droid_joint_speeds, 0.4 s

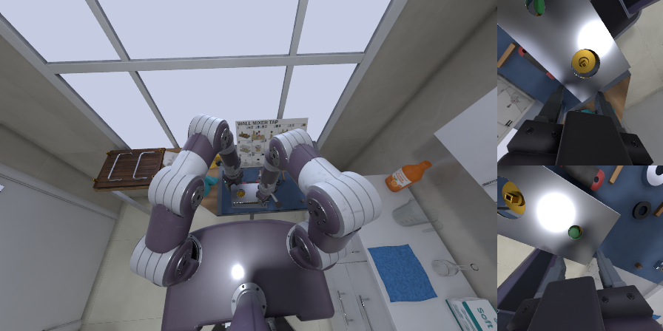R joints -17 15 76 82 -18 9 -2, 313 -121 113, -1 -5 -100, 60 -80 3, 59. L joints -24 52 19 97 -8 13 -111, 405 40 119, -1 4 -100, -61 79 3, 59. Torso joints 930. Base. Camera 12 -7 922, 53 -5 -84, -9 -100 0

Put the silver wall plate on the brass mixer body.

[-0.01, -0.05, 0.04, 0.02, 0.01, -0.03, 0.11, 0.41, 0.02, 0.04, -0.01, -0.05, 0.07, 0.03, -0.22, 0.40, 0.000, 0.000, 0.000, 0.000]
